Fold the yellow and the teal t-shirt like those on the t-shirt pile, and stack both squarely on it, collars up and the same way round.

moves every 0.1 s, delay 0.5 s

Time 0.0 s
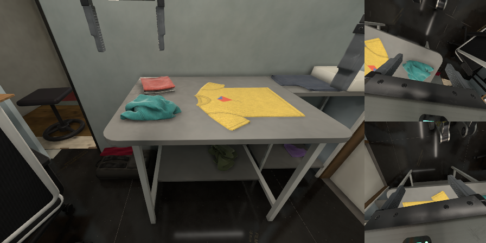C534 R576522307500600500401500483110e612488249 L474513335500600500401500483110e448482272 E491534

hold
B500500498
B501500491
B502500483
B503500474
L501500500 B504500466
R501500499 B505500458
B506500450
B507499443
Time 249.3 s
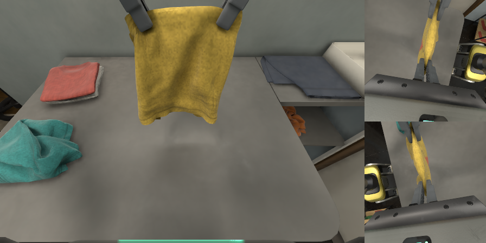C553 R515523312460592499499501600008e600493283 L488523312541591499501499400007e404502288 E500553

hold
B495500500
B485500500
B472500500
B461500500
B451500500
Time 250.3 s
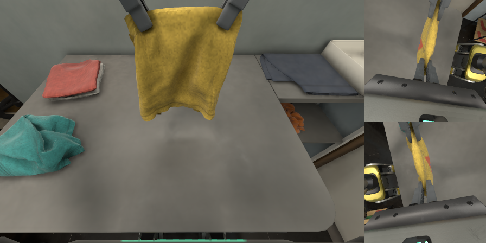C553 R515523312460592498499501600008e600493283 L488523312541591499501499400007e404502288 E500553

B439500500
B444500500
B452500500
B462500500
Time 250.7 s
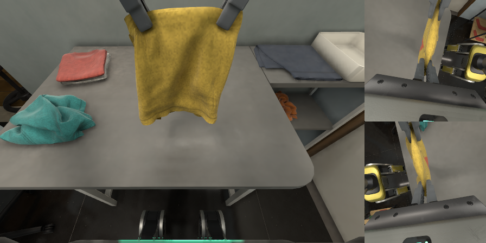C553 R515523312460592499499501600008e600493283 L488523312541591499501499400007e404502288 E500553

B472500500
B484500500
B495500501
B501500507
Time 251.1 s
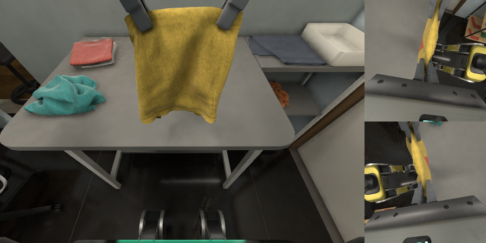C553 R515523312460592499499501600008e600493281 L488523312541591500501499400007e404502286 E500553

B501500516
B500500525
B499500534
R499500500 B499500542
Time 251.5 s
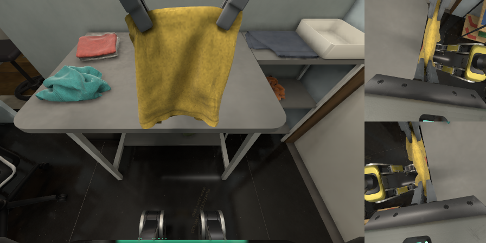C553 R515523312460592499499501600008e600493283 L488523312541591500501499400007e404502288 E500553

L499500500 B500500550
B500500557
B500500564
B500500569
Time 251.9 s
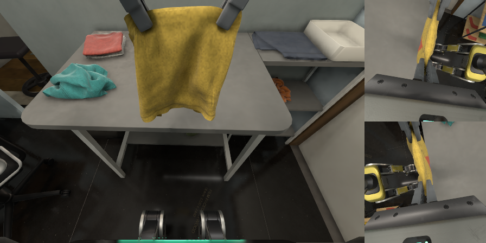C553 R515523312460592499499501600008e600493283 L488523312541591499501499400007e404502288 E500553

B500500573
B500500576
B500500579
B500500580
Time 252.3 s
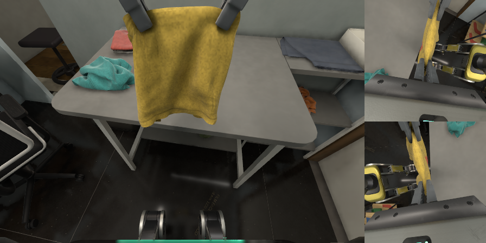C553 R515523312460592499499501600008e599493283 L487523312541591499501499400007e404502288 E500553

L499500500 B500500580
R500500500 L499500500500499501500 B500500579
B500500577
B500500574
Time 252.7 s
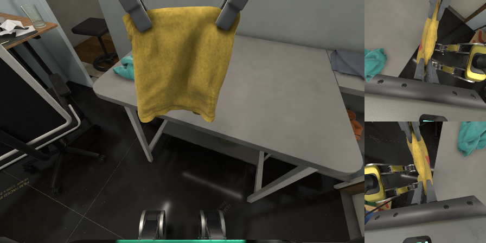C553 R515523312460592499499501600008e599493283 L487523312541591499501499400007e403502288 E500553

B500500570
B500500564
L501500500 B500500558
B500500552
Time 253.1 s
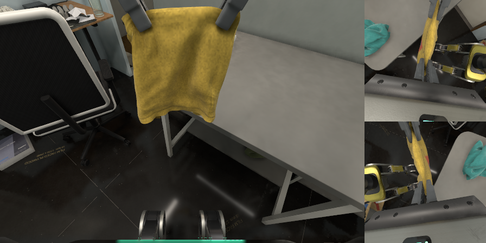C553 R515523312460592499499501600008e597493286 L487523312540592500501499400007e402502285 E500553

L501500500500500500500 B500500545
B500500536
B500500527
B500500518
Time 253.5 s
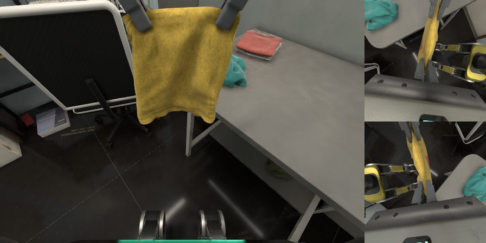C553 R515523312460592499499501600008e598493285 L487523312540592500502499400007e402502286 E500553

R501500500 B500500509
L501500500 B504500498
B514500484
R501500501 L500500501500500500500 B528499467
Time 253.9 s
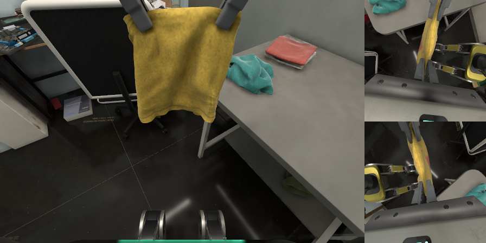C553 R515523312460592499499501600008e599493283 L488523312540592500501499400007e404502288 E500553

L501501502 B541498453
R502501501 B550498442
B556497435
B559496432
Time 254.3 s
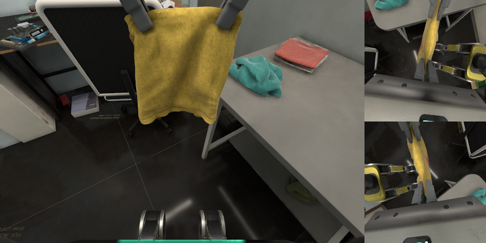C553 R515523312460592499499501600008e600493284 L488523312540592500501499400007e405502291 E500553

B558496433
B552497438
B544498448
R500499499 B533499460
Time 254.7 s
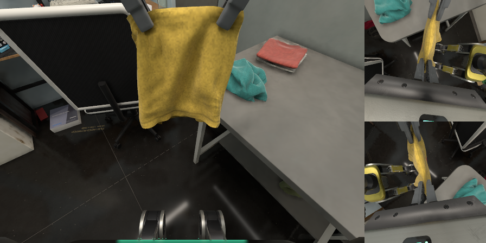C553 R516523312460592499499501600008e602493283 L488523312540592500501499400007e406502294 E500553

B521499475
L499499499
R499499498 B501500499
B500500500
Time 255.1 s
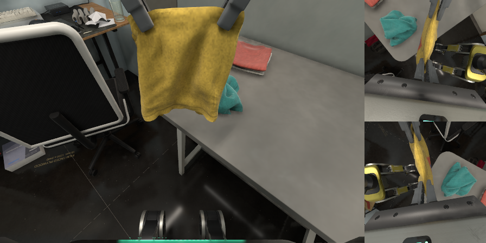C553 R516523312460592499499501600008e601493283 L488523312540592500501499400007e405502292 E500553

L499500500 B502500498
B503500496
B504500495
B506500494
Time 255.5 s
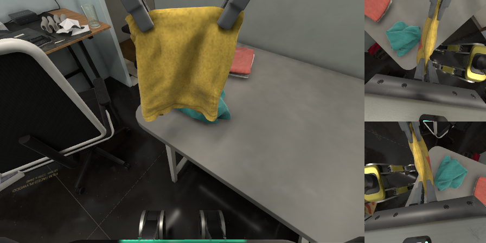C553 R516523312460592499499501600008e600493283 L488523312540592500501499400007e404502288 E500553

B507500493
B507500492
B507500491
B508500491
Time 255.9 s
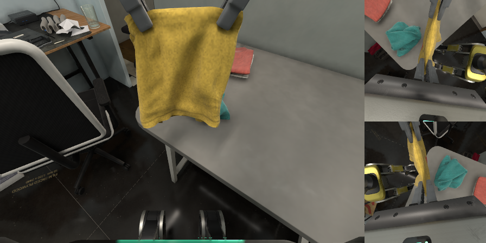C553 R515523312460592499499501600008e600493283 L488523312540592500501499400007e404502288 E500553

B509500490
B509500489
R500500500 B509500489
B510500489
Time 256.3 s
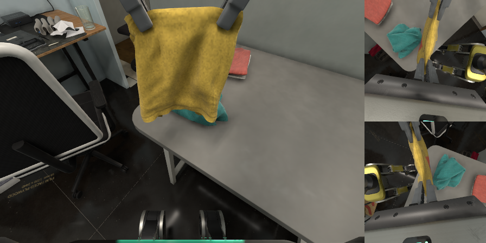C553 R515523312460592499499501600008e600493283 L488523312540592500501499400007e404502289 E500553

B510500488
B510500488
B511500488
B511500487
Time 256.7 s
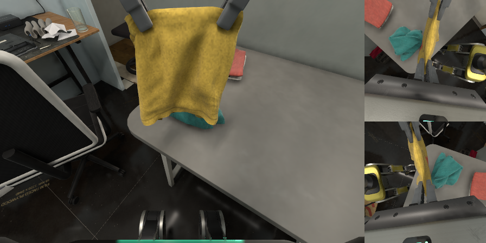C553 R515523312460592499499501600008e600493283 L488523312540592500501499400007e404502289 E500553

B511500487
B510500488
B510500488
B510500488
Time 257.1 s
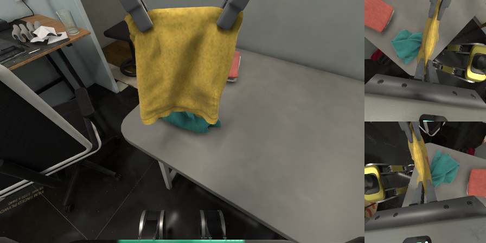C553 R515523312460592499499501600008e600493283 L488523312540592500501499400007e404502289 E500553

B510500489
B509499489
B509499490
B508500491
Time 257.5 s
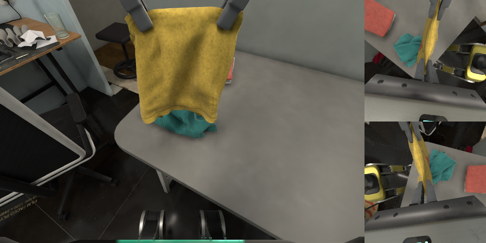C553 R515523312460592499499501600008e600493283 L488523312540592500501499400007e404502288 E500553

B508500491
B507500491
L501500500500501500500 B506500493
B505500494
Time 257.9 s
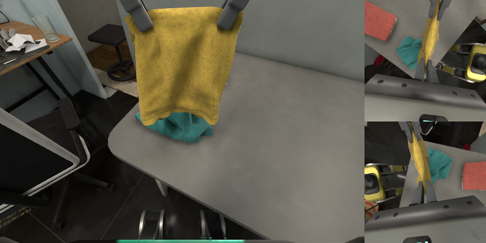C553 R515523312460592499499501600008e600493283 L488523312540592500501499400007e404502289 E500553

B505500495
B504500495
B503500496
hold
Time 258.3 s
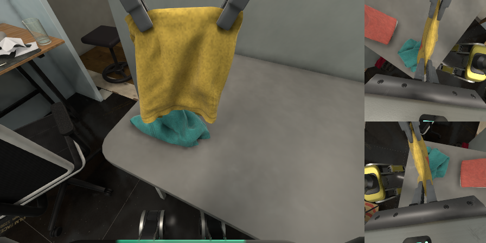C553 R515523312460592499499501600008e600493283 L488523312540592500501499400007e404502288 E500553

hold
hold
hold
hold
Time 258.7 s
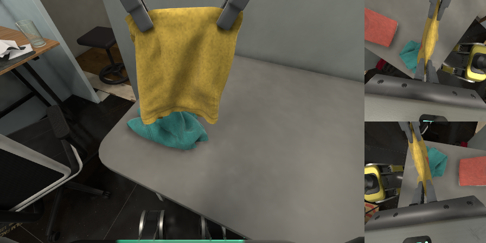C553 R515523312460592499499501600008e600493283 L488523312540592499501499400007e404502288 E500553

hold
hold
hold
hold
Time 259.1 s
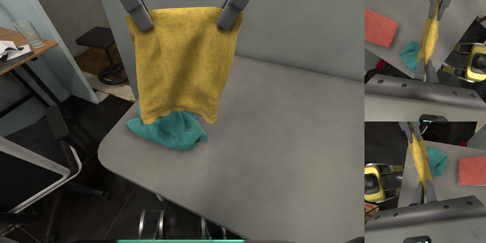C553 R515523312460592499499501600008e600493283 L488523312540592500501499400007e404502288 E500553

hold
hold
hold
hold
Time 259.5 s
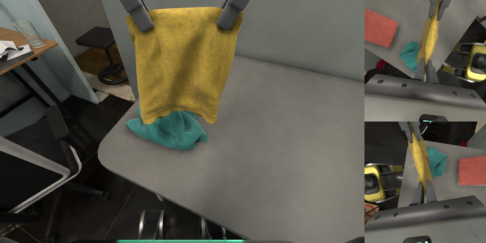C553 R515523312460592499499501600008e600493283 L488523312540592500501499400007e404502288 E500553

hold
hold
hold
hold
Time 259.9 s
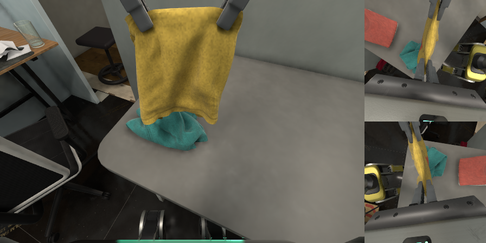C553 R515523312460592499499501600008e600493283 L488523312540592500501499400007e404502288 E500553

hold
hold
hold
R500498500 L500498500
R500493500e500493500 L500493500e500493500
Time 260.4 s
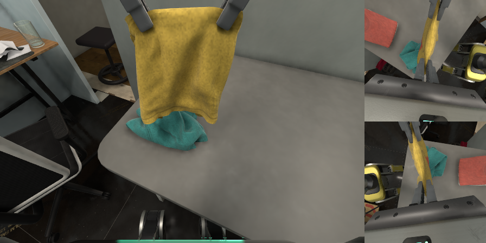C553 R515523312460592499499501600008e600493283 L488523312540592500501499400007e404502288 E500553

R500485500e500485500 L500485500e500485500
R500479500e500480500 L500479500e500480500
R500474500e499478500 L500475500e501477500
R500475500e499477500 L500475500e501477500
R500477500e500478500 L500477500e500478500
R500479500e500478500 L500479500e500479500
R500479500e500479500 L500479500e500479500
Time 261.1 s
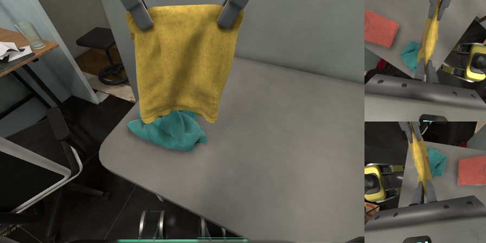C553 R515522312460592499499501600008e600493283 L488523312540592500501499400007e404501288 E500553

R500480500e500480500 L500480500e500480500
R500481500e500480500 L500481500e500481500
R500482500e501480500 L500482500e499481500
R500485500e502481500 L500485499e498482500
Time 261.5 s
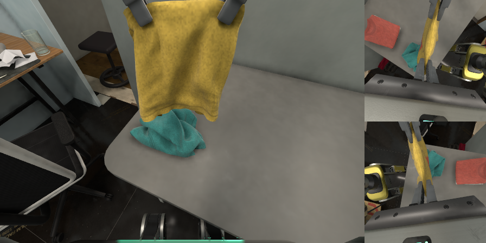C553 R515521312460592499499501600008e599491283 L488521312540592500501499400007e404500288 E500553

R500492500e502488500 L500492500e498488500
hold
hold
hold
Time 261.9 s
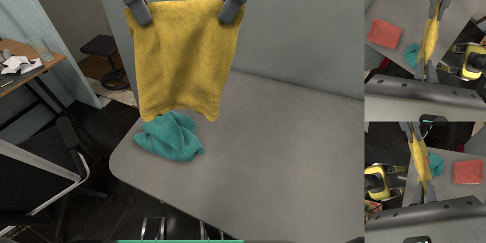C553 R515521312460592499499501600008e599492283 L488521312540592500501499400007e405501288 E500553

L500498499
R500499500
hold
hold
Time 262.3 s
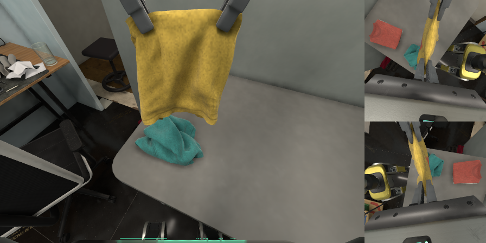C553 R515523312460592499499501600008e600493283 L488524312540592499501499400007e404502288 E500553

hold
hold
hold
hold
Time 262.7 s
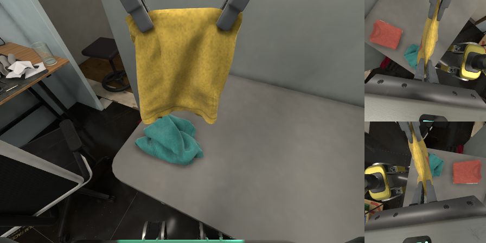C553 R515523312460592499499501600008e600493283 L488523312540592500501499400007e404502288 E500553

hold
hold
hold
hold
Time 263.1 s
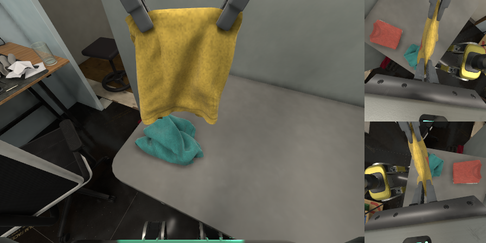C553 R515523312460592499499501600008e600493283 L488523312540592500501499400007e404502288 E500553

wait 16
B500500497
B500500485
B500500469
B500500459
R502500500 L502500500 B500500463
B500500478
R499500500 L499500500
R498500500 L498500500
